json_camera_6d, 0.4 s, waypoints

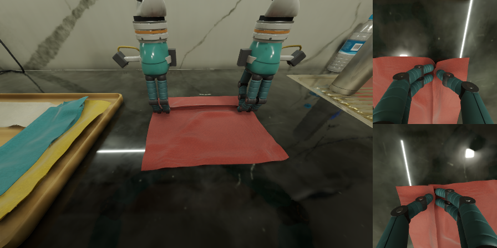R 156 -52 336, 0 75 66, 2 66 -75, 4, tips 0 -12 145, 12 9 146, -12 8 147. L -62 -49 334, 1 75 66, -2 -66 75, 5, tips 0 12 145, 12 -11 146, -12 -11 147. Base. Head 0 42. Camera 1054, 0 -74 -67
{"right": {"position": [0.156, -0.052, 0.336], "rotation": [1.000, -0.011, 0.010, 0.015, 0.665, -0.747], "gripper": 0.004, "thumb": [0.000, -0.012, 0.145], "index": [0.012, 0.009, 0.146], "middle": [-0.012, 0.008, 0.147]}, "left": {"position": [-0.062, -0.049, 0.334], "rotation": [-1.000, 0.021, -0.003, -0.016, -0.657, 0.753], "gripper": 0.005, "thumb": [0.000, 0.012, 0.145], "index": [0.012, -0.011, 0.146], "middle": [-0.012, -0.011, 0.147]}, "base": [0.000, 0.000, 0.000], "head": [-0.001, 0.734]}

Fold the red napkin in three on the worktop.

{"right": {"position": [0.157, -0.046, 0.336], "rotation": [1.000, -0.012, 0.009, 0.014, 0.662, -0.750], "gripper": 0.000, "thumb": [0.000, -0.010, 0.145], "index": [0.012, 0.001, 0.147], "middle": [-0.012, 0.001, 0.147]}, "left": {"position": [-0.062, -0.043, 0.333], "rotation": [-1.000, 0.020, -0.003, -0.015, -0.653, 0.757], "gripper": 0.000, "thumb": [0.000, 0.006, 0.145], "index": [0.012, -0.004, 0.147], "middle": [-0.012, -0.003, 0.147]}, "base": [0.000, 0.000, 0.000], "head": [0.000, 0.734]}
